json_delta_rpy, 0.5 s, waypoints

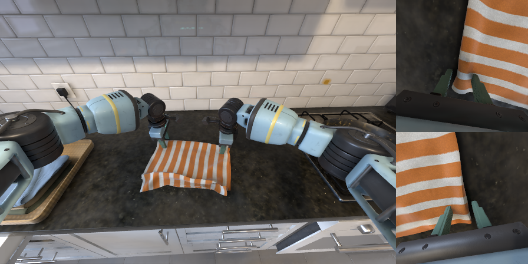R 580 -107 930, 13 2 -99, 98 -13 13, 43. L 613 150 931, 12 -6 -99, -98 13 -13, 43. Base. Head 0 42. Camera 143 0 1410, 74 0 -67, 0 -100 0

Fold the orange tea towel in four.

{"right": {"position": {"x": -3.3, "y": -0.2, "z": -2.1}, "rotation": {"roll": -0.3, "pitch": -0.4, "yaw": 0.0}, "grip": 0.32}, "left": {"position": {"x": -4.8, "y": 0.5, "z": -2.5}, "rotation": {"roll": 0.0, "pitch": -1.0, "yaw": -0.1}, "grip": 0.32}}
